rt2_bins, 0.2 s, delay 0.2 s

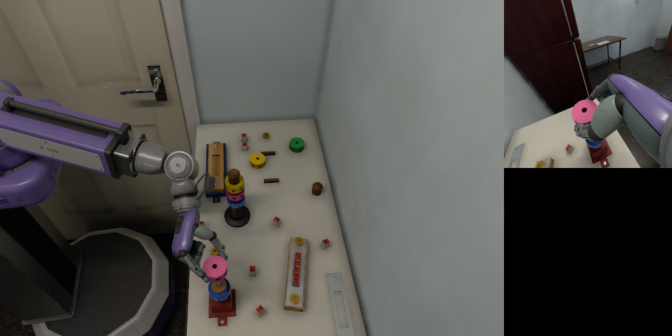R 547 -389 218, 55 -52 -65, -68 -73 0, 23, tips 14 15 122, 16 75 123, 7 32 69, -8 29 64, -17 31 56. Base. Camera 590 -755 982, 8 63 -77, 99 -15 -2

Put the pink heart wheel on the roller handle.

0 128 128 127 128 128 128 232 128 128 128 128 128 128 128 128 128 128 128 128 128 128 128 128 128 128
